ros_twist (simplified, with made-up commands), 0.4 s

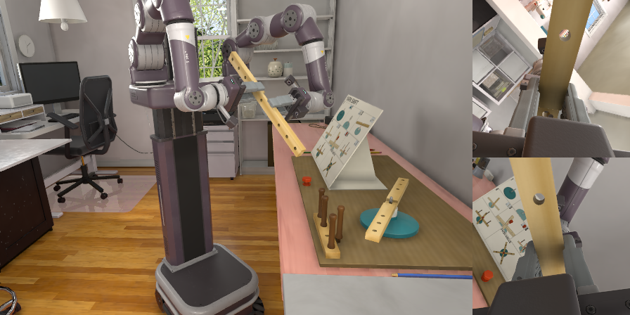R 413 0 374, 1 100 0, 64 0 77, 29. L 466 8 331, 0 -100 0, 64 0 77, 29. Base. Camera 1156 -604 472, -78 55 -30, 58 81 -4

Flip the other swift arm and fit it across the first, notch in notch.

right_twist: {linear: {x: -0.001, y: 0.000, z: 0.000}, angular: {x: 0.00, y: 0.00, z: 0.00}}
right_gripper: {position: 0.021}
left_twist: {linear: {x: -0.001, y: 0.000, z: 0.000}, angular: {x: 0.00, y: 0.00, z: 0.00}}
left_gripper: {position: 0.021}
cmd_vel: {linear: {x: 0.008, y: -0.120}, angular: {z: 0.609}}
